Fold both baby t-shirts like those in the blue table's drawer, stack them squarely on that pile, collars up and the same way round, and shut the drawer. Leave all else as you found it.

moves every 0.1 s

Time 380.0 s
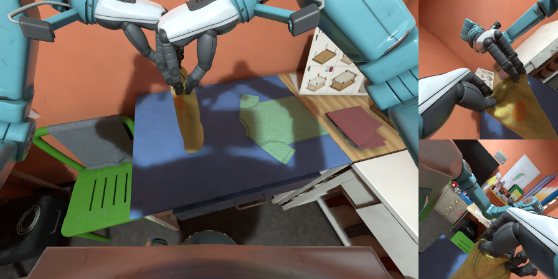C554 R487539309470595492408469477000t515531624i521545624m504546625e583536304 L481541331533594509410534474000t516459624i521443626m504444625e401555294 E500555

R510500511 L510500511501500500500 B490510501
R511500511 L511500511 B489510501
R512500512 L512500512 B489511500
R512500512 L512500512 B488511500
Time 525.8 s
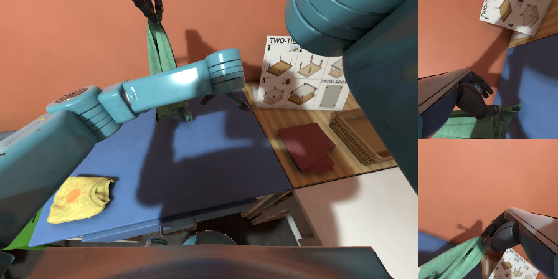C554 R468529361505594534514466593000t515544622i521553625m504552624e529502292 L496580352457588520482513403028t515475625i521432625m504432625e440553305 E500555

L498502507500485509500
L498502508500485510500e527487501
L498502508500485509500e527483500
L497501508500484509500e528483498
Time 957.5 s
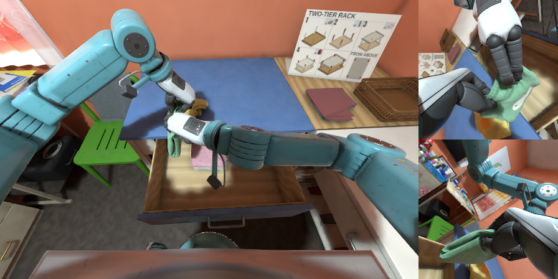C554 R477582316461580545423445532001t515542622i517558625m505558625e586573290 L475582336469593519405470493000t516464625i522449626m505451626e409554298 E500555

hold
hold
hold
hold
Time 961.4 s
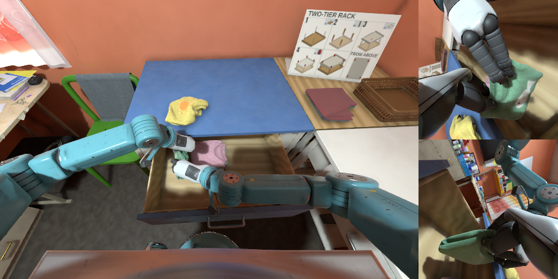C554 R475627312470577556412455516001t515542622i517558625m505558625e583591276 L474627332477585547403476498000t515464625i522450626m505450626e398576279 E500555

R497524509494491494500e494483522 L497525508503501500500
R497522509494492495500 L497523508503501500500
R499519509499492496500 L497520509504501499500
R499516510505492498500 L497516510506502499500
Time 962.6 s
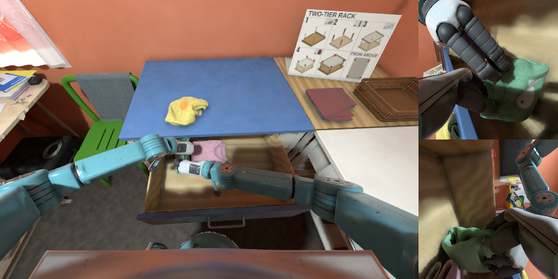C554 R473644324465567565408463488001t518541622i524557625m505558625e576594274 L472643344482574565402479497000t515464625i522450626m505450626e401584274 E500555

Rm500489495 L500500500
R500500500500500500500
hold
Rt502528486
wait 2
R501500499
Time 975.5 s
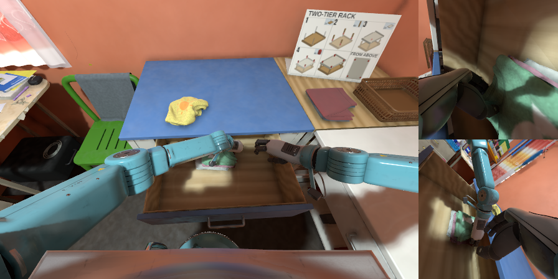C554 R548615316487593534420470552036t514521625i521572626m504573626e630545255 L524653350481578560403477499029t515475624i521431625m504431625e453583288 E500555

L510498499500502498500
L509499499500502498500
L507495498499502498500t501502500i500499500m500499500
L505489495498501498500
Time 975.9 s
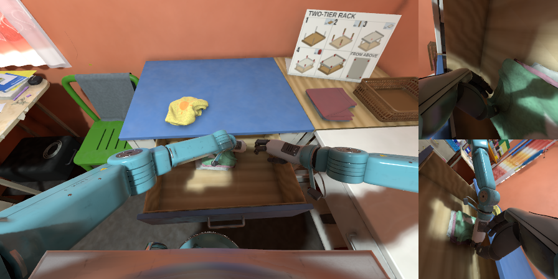C554 R548615316487593534420470552036t514521625i521572626m504573626e630545255 L528651350485579560402480502031t515476624i521430625m504430625e455582288 E500555

L504483494498501498500e489493509
L503483492497501498500e488490511
L498483492496501498500t500503500i500497500m500497500
L488485491495501497500
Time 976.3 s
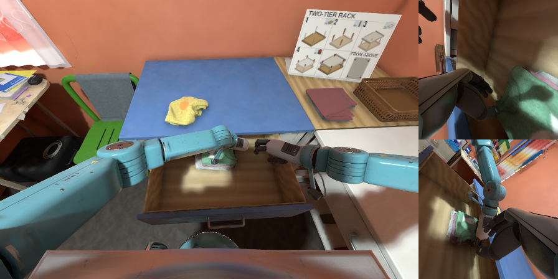C554 R548615316487593534420470552036t514521625i521572626m504573626e630545255 L529645347488581557402483504033t515478624i521429625m504429625e450579291 E500555

L482485490495501495500m500497500
L479486491495500495500
L480485491494500495500
L480485491494500495500
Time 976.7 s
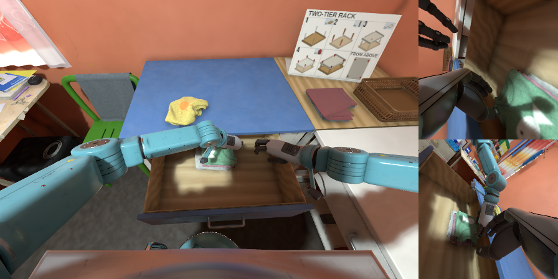C554 R548615316487593534420470552036t514521625i521572626m504573626e630545255 L520638342495587550401491505038t515480624i521427625m504426625e436579293 E500555

L477489492495500494500t500506500i500494500m500495500
L471496494497500493500t500507500m500494500
L467501495498500492500i500495500
L466502495498499492500
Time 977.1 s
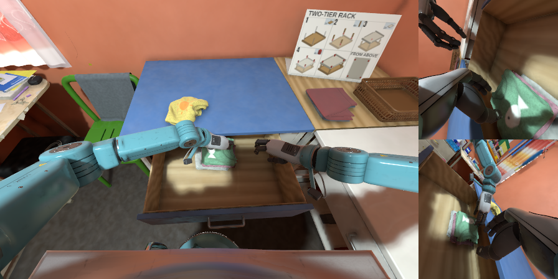C554 R548615316487593534420470552036t514521625i521572626m504573626e630545255 L508637339504589546400502505050t515486624i521421625m504420625e422579290 E500555

L466502495498499492500
L466502496499500491500
L466502496499500491500
L466502495499500491500
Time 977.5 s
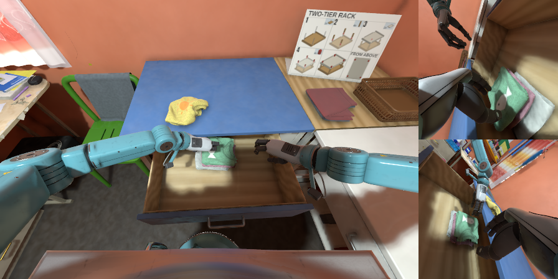C554 R548615316487593534420470552036t514521625i521572626m504573626e630545255 L495637337515588545401514505051t515486624i521420625m504420625e407577285 E500555

L474502496499500494500
L486501499499499497500
hold
hold
hold
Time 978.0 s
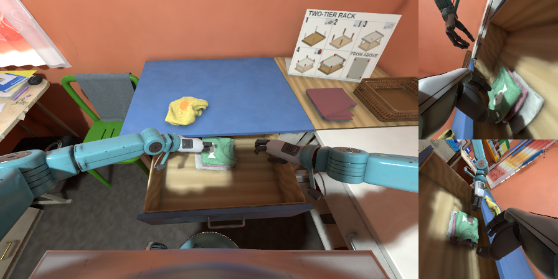C554 R548615316487593534420470552036t514521625i521572626m504573626e630545255 L489638337518588544402519504051t515486624i521420625m504420625e400575282 E500555

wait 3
L501500499
hold
hold
L500500500
hold
R498500501500500499500t501498500i500502500m500501500 L498499500t500496500i500503500m500503500
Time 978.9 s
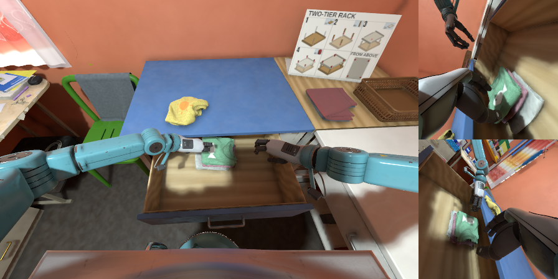C554 R548615316487593534420470552036t514521625i521572626m504573626e630545255 L490638336518588544402519504051t515486624i521420625m504420625e400575282 E500555

R487504505499497496500t501495500i500505500m500505500 L488493497498498499500t500494500i500505500m500505500
R473508510498493493500i500505500 L477487494497496499500i500505500m500505500
R465510513498492491500 L470484493496495498500t500496500i500505500m500505500e474484488
R465510514498492490500t500498500 L470483493495494498500t500501500i500501500m501500500
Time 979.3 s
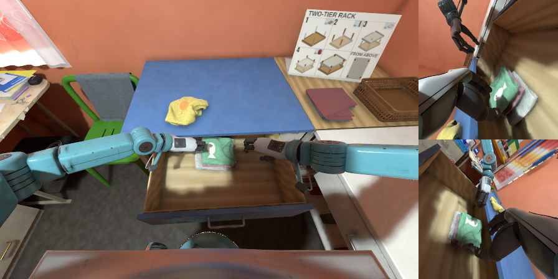C554 R541617319491594532415476547045t515517625i521577626m504577626e624545268 L483634335518589542402519500041t515481624i521425625m504425625e393571279 E500555

R465510513498492490500e464492550 L471483493495494498500t500492499i500505499m500503499
R465510513498491490500 L471484493495495498500t500499500i500502500m500502500
R465510514498491491500 L470483494495495498500t500495500i500503500m500502500
R465511514498492490500t500498500i500502500m500502500 L471483493495495498500t501488498i500508499m500505499
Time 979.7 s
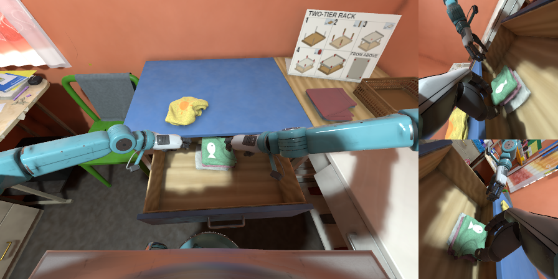C554 R526622325502596528407492536047t515516625i521578626m504578626e608542288 L469626332517592536403522489034t515477624i521429625m504428625e383565272 E500555

R463514512498492488500 L474488492495495498500t500497500i500503500m500504500
R460517511499492485500 L477492493496496498500t500495499i500504500m500503500
R458519512500493483500 L478494494496496498500t501486496i500509498m500505499
R458520512501493483500e429500521 L478494493495496498500t500501500i500501500m500500501
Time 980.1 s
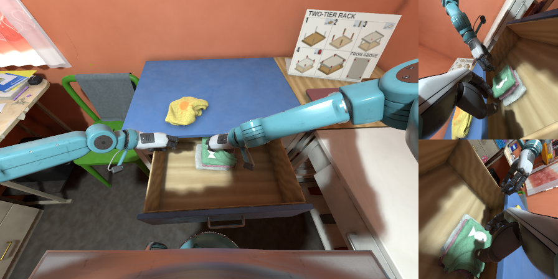C554 R510629330519594528404512525050t515514625i521579626m504580626e582538303 L459622329517593532405524481017t516467622i521437624m504433624e377560266 E500555

R459521512501493483500e435514512 L478494493495496498500t499507502i500496501m500499501
R461521511500492483500e443526504 L480495494496497498500
R470522511499490485500e456531498 L488497496497498499500
R481524511499488488500e469533494 L495498499
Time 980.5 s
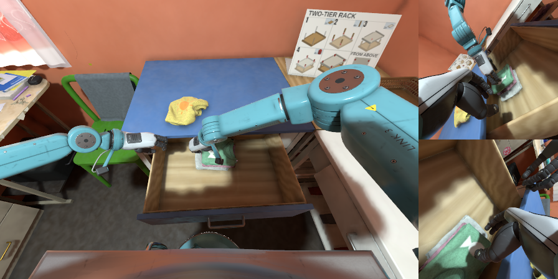C554 R496638335537588530407535514050t515514625i521579626m504580626e558546305 L452620326518594527406525476026t515474624i521433625m504432625e373556261 E500555

R489526512499488490500e474534491 L500499500
R490525512499488490500t500499500i500501500m500501500e475534488
R493522509499492493500e480530487
R498519506500496496500e487525489
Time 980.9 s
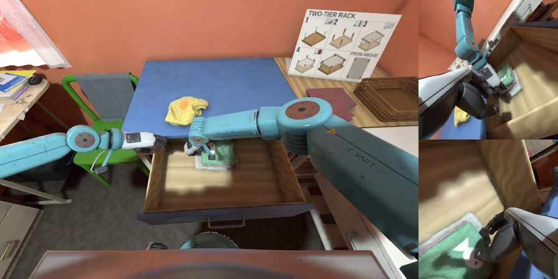C554 R492648340544583534412547499051t515514625i521580626m504580626e548560301 L451620326518595527406525475026t515474624i521433625m504432625e373556261 E500555

R501517505501499497500e491521490
R501517505e491520490
R499517505500500498500e488519488
R500515505501500498500e487516488 L500500500
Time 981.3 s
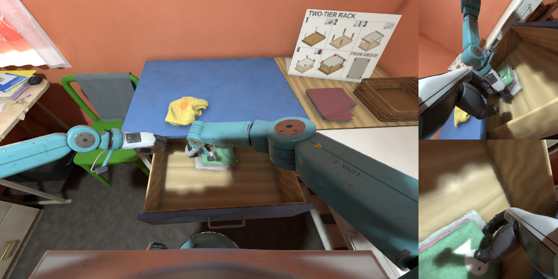C554 R492655342547581535414550499052t515513625i521580626m504580626e544569296 L451620326518595527406525475026t515474624i521433625m504432625e373556261 E500555

R500511502501500498500e491510492
Re497504497
Ri500503500
Ri500504500
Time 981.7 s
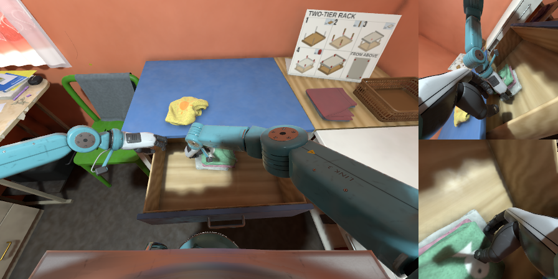C554 R491657343547581535414551499050t515513625i521577625m504580626e541571295 L452620326518595527406525475026t515474624i521433625m504432625e373556261 E500555

Ri500505500
Ri500506501
R503503501t500503500i500500501m500499500
R504504501t500508499i500497500m500497499
R505506501t501513498i500493499m500495499
R505506501t500499500i501503500m500498500e501507496
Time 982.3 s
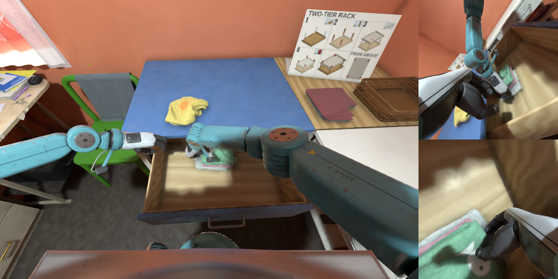C554 R492657343547581535414551499043t515518624i521573625m504579625e542571294 L452620326518595527406525475026t515474624i521433625m504432625e373556261 E500555

R504505501500500499500t500501500i501501501m500496500e500508495
R505504500500500498500m500500501e499506496
R506505500500500497500t501510499i500497501m500498500e498505496
R507506501500500497500t501511498i500497500m500498499e497505496
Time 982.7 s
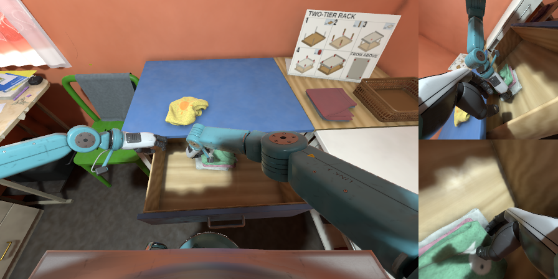C554 R493658343548580535415552499037t515520624i521569624m504576625e541574293 L452620326518595527406525475026t515474624i521433625m504432625e373556261 E500555

R506506501500500497500t500506499i500500501e496505496
R506505501500501496500t500503500i500501501m500498500e496505496
R506505501500501496500e496505497
R508505501500500496500t501504500i501501501e497504497
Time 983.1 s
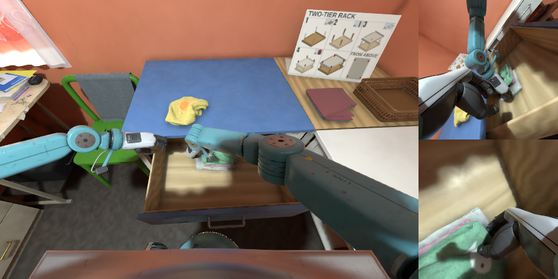C554 R493658343551578535417555499028t515525624i520565624m504572624e540575292 L452620326518595527406525475026t515474624i521433625m504432625e373556261 E500555

R508505501500500497500t501505499i501500500m500499500
R508505501m500499500
R506504500
R507504500
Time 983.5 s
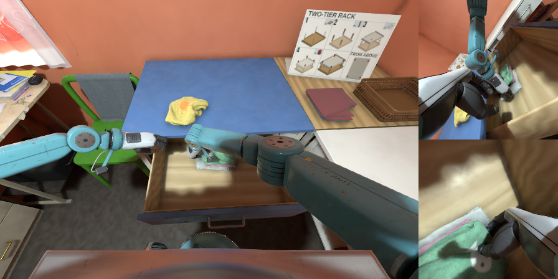C554 R494659343553577536418557498026t515527623i521565624m504570624e540575291 L452620326518595527406525475026t515474624i521433625m504432625e373556261 E500555

Rt501504500
R506503501
hold
R506502501m500499500
Rt501504499i500499500
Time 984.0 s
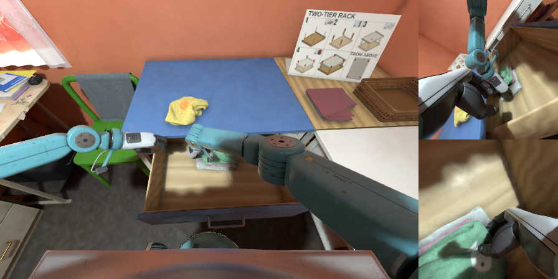C554 R495658343553577535418557498026t515527624i521565624m504570624e540575292 L452620326518595527406525475026t515474624i521433625m504432625e373556261 E500555

R504502501
hold
hold
hold
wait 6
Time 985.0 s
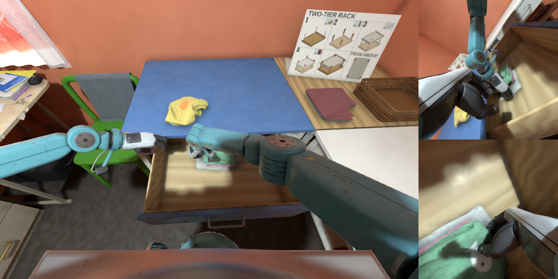C554 R496658343553577535418557499025t515527624i521565624m504570624e541575292 L451620326518595527406525475026t515474624i521433625m504432625e373556261 E500555

hold
hold
hold
hold
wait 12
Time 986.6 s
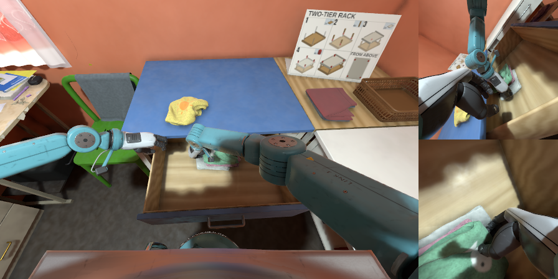C554 R496659343553577535418557499025t514527624i521565624m504570624e541575292 L451620326518595527406525475026t515474624i521433625m504432625e373556261 E500555

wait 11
Rt501506499i500498500m500499500
Rt502507499i500497500
Rt501504499i500499500
Rt502505499i500499500
hold
hold
hold
hold
hold
hold
hold
hold
hold
hold
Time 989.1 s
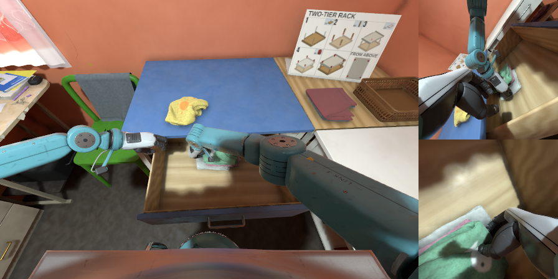C554 R496659343553577535418557499024t514527623i521564624m504569624e541575292 L451620326518595527406525475026t515474624i521433625m504432625e373556261 E500555

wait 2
R501500500
R500497500
R498496500500500501500
R496496500500500504500t501505500i500498500
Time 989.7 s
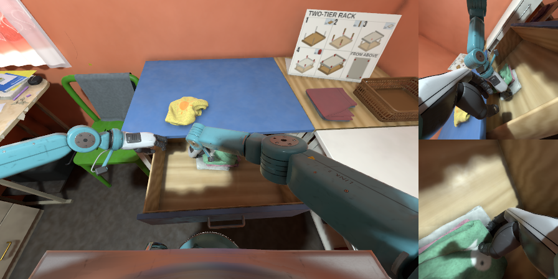C554 R495657343553577535418557498021t515530623i521564624m504569624e541575292 L451620326518595527406525475026t515474624i521433625m504432625e373556261 E500555

R495497500500500506500t501504499i500497499m500499500
R495498500500500506500t501505499i500497499m500498500
R495499500500500505500t500500501i500499501m500497501
Rm500497501
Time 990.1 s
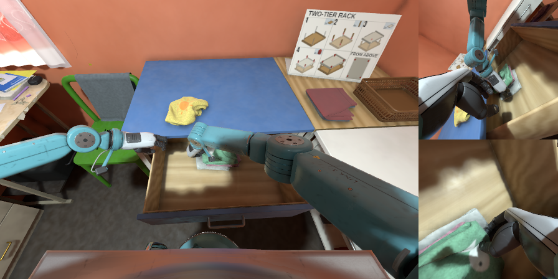C554 R493657343547581535414550499017t515532623i521562625m504566625e544575293 L451620326518595527406525475026t515474624i521433625m504432625e373556261 E500555

Rt499500502m500496501
Rt500503500i500497500m500495500
Rt500504500i500496500m500495500
Rt500505500i500496500m500495500
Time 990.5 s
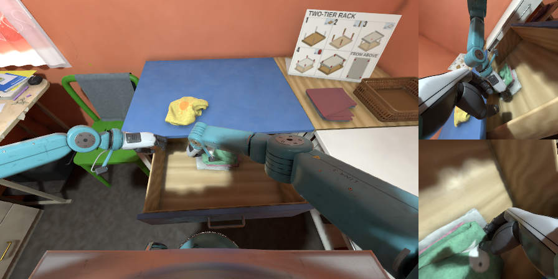C554 R493657343546581535413550499011t515534625i521559625m504561625e545575293 L451620326518595527406525475026t515474624i521433625m504432625e373556261 E500555

Ri500496500m500495500
Rt500505500i500496500m500494500
R500501500t500507499i500495500m500494499
Rt500508499i500495500m500494499
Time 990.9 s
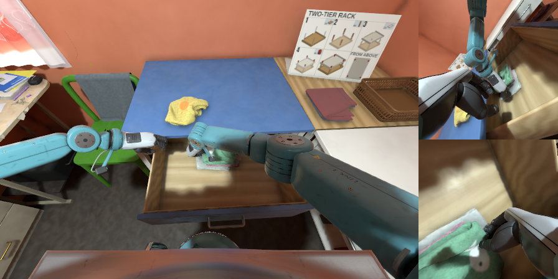C554 R493657343546581535413550499004t515536625i521555626m504555625e545575293 L451620326518595527406525475026t515474624i521433625m504432625e373556261 E500555

Rt500503499i500494500m500494500
Ri500493499
Ri500492498m500493499
Rt502517495i499490496m501496497
Rt503530489i498484493m501492495
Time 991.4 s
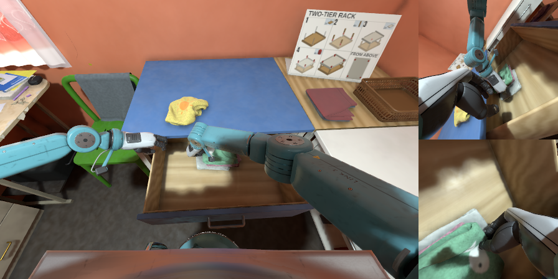C554 R493657343546581535413550499002t515534626i521550626m504550626e544575293 L452620326518595527406525475026t515474624i521433625m504432625e373556261 E500555

Rt505541480i497477487m501489492
R501498500
R501495500i497477488
R500492500
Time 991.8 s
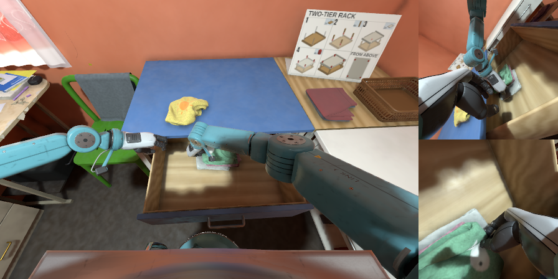C554 R493656343546581535413550499000t514537625i521551626m501552626e545575293 L452620326518595527406525475026t515474624i521433625m504432625e373556261 E500555

R500492500
R502494500m504488493
R505497500
R506499500
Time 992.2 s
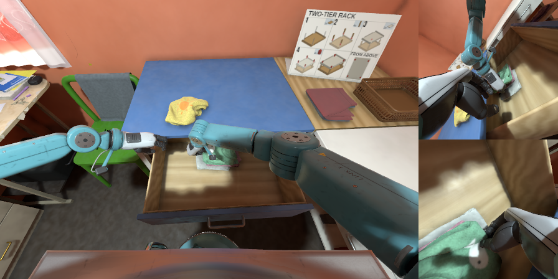C554 R494653343546581535413550499000t515537625i521552626m505553626e548574294 L452620326518595527406525475026t515474624i521433625m504432625e373556261 E500555

R507500500t505538481m500486493
R507500499
R507500499
R506499499
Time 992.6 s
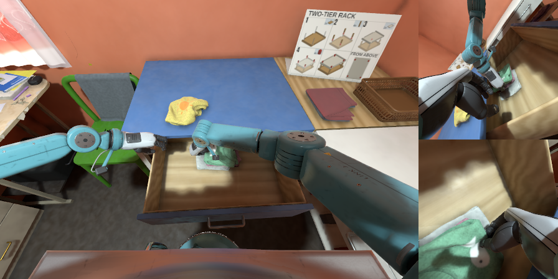C554 R497653343546581535413550499000t515537625i521552626m505552626e551575294 L451620326518595527406525475026t515474624i521433625m504432625e373556261 E500555

R507499500
hold
hold
hold
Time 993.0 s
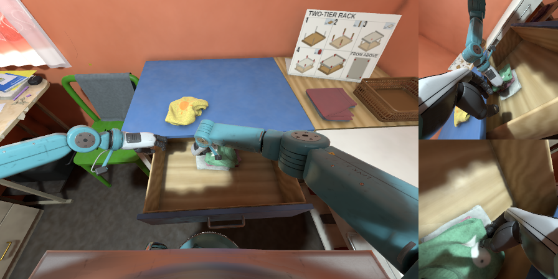C554 R498653343546581535413550499000t515537625i521552626m505552626e553575295 L451620326518595527406525475026t515474624i521433625m504432625e373556261 E500555

R499502500
R498503500
R497503499
R497503499m500487493
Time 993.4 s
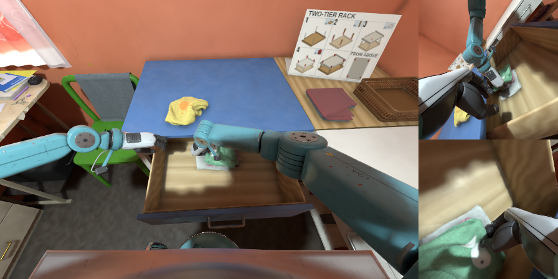C554 R498654342546581535413550499000t515537625i521552626m505552626e552575294 L451620326518595527406525475026t515474624i521433625m504432625e373556261 E500555

R497501500500501499500t503528488i498484492m500492495
R498499502499501498500t502514495i499494496m501497497
R498497503499501498500t500498499i499508500m502507499
R498497502499501498500t500501499i496504500m501501499
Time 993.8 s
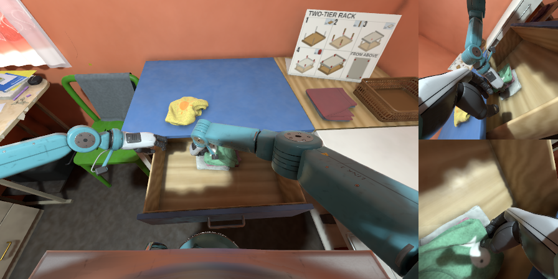C554 R497654343549581534415552499002t514538624i523554625m504555625e549574294 L452620326518595527406525475026t515474624i521433625m504432625e373556261 E500555

R498497501500501498500t501495500i498508500m500506500
R498497501500501498500t501496500i499504500m500503500
R499499501500500500500t500492500i500508500m500508500
R500500501500500504500t500488500i500511500m500511500
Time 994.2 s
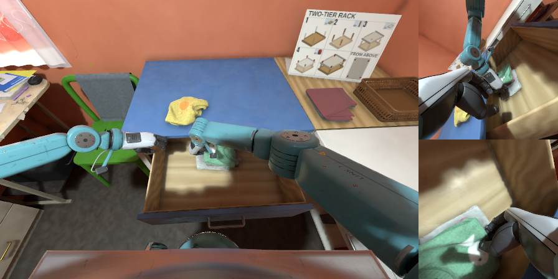C554 R496653344550580533415553500016t515531624i521563625m504563625e547574294 L452620326518595527406525475026t515474624i521433625m504432625e373556261 E500555

R501501500500499506500t500485500i500515500m500515500
R502502500499499506500t500499500i500501500m500501500
R502505500499499507500t500498500i500501500m500501500
R501508500500500507500t500494500i500505500m500505500
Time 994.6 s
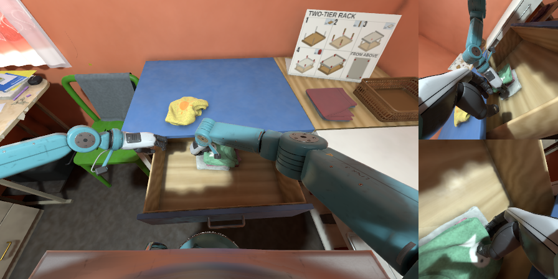C554 R497654344542585533411545498031t515524624i521570625m504570625e552575294 L452620326518595527406525475026t515474624i521433625m504432625e373556261 E500555

R502509500500500508500t500490500i500510500m500510500
R502509500500500508500t500499500i500501500m500501500
R503508500500500507500t500499500i500501500m500501500
R501505500500500507500
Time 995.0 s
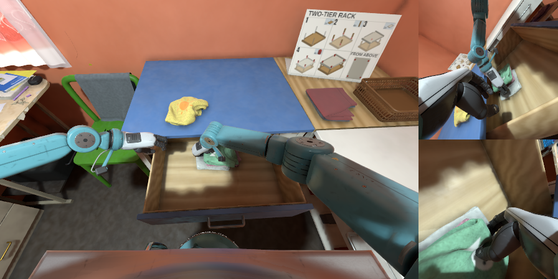C554 R497658344533589533406535499043t515517624i521575626m504575625e556578293 L451620326518595527406525475026t515474624i521433625m504432625e373556261 E500555

R502504500500500507500
R503506500500500507500
R504508500499500507500
R504509501499500506500t502502500
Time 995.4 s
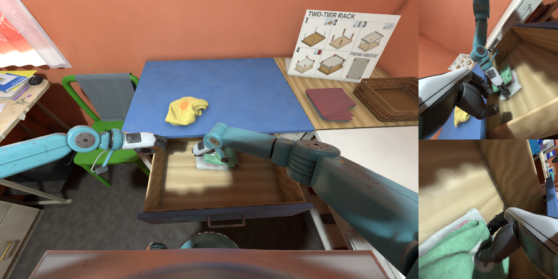C554 R496658344524591533403526499047t512514624i521577626m504577625e560580292 L452620326518595527406525475026t515474624i521433625m504432625e373556261 E500555

R505509501499500504500
R505509500t505504501
Rt507505501
Rt508505501
Rt509506501
hold
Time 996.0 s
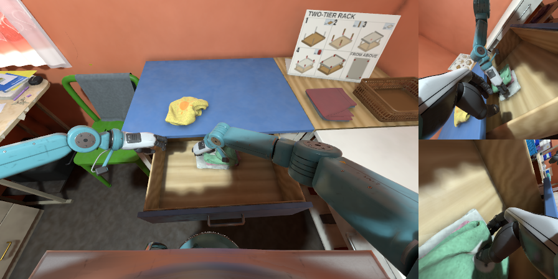C554 R496658344523591534403524499047t511515624i521577626m504577625e561580292 L452620326518595527406525475026t515474624i521433625m504432625e373556261 E500555

R504508499499500500500t510506501
R504507499t510506500
R504505500499500500500t510506500
R504505500499500499500t504503500i500499500
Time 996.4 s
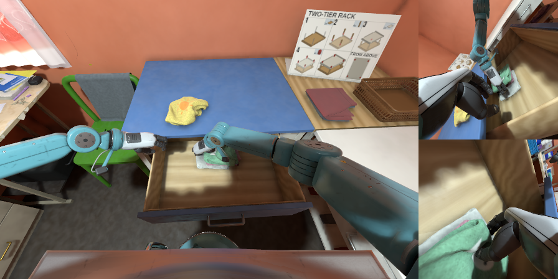C554 R497657345524591534403526499044t514517625i521576626m504577625e561580292 L452620326518595527406525475026t515474624i521433625m504432625e373556261 E500555

R504506499499500498500t502510498i500494499m500497499
R504506499499500497500t501503500i500497500m500498500
R504505499499501497500t503507499i500496499m500498499
R504505500499501497500t504515497i500492498m500496499
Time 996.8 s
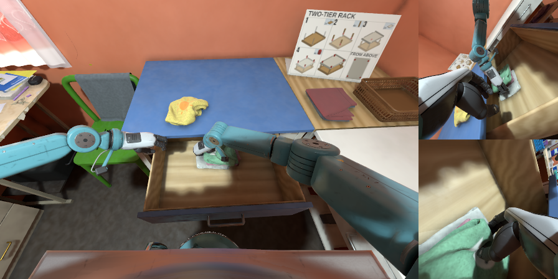C554 R498657344528590534405530499039t512520624i521572625m504574625e560579292 L451620326518595527406525475026t515474624i521433625m504432625e373556261 E500555

R504505500499501497500t503503500i500496500m500496500
R503504499499500497500t503497501i500499501m500497501
R503504499500500496500t503497501i500503501m500500501
R504505500500501496500t503505500i500498500m500499500
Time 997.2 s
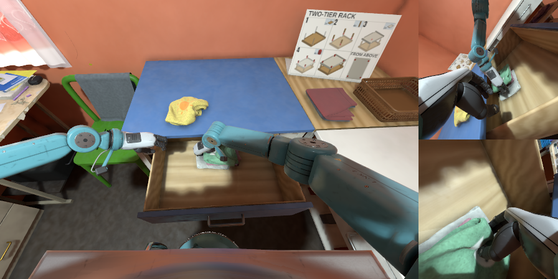C554 R498658344533588534406535500032t512523623i521569625m504571625e558578292 L452620326518595527406525475026t515474624i521433625m504432625e373556261 E500555

R505504500499501496500
R505504500499501495500t503505500
R505505500500501495500t503505500i500496500m500499500
R504504500500501496500m500499500
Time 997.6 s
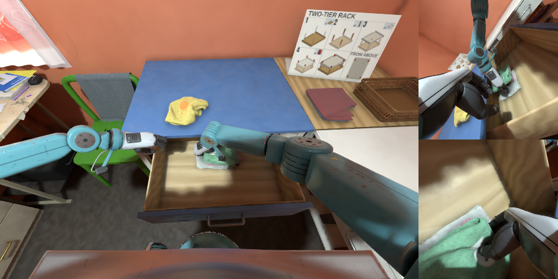C554 R499658344538586533408540501029t513525624i521569625m504570625e556578293 L452620326518595527406525475026t515474624i521433625m504432625e373556261 E500555

R505504500499501496500i500496499m500498499
R506504500499501496500t503506499i500495499m500498500
R505503500500501497500
R505503500500502497500
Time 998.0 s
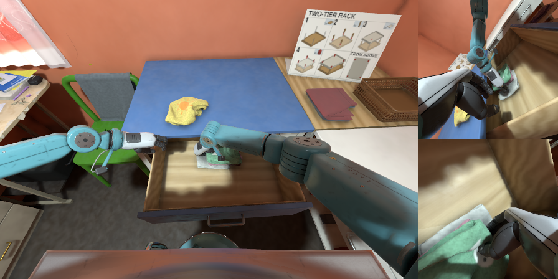C554 R500658344542585532410543502026t514527624i521567625m504568625e555577293 L452620326518595527406525475026t515474624i521433625m504432625e373556261 E500555

R504503501t502506499i500496499m500499500
R502502501500501499500t502508498i500496499m500498499
R503501500500501500500t502509498i500495499
Rt502509498
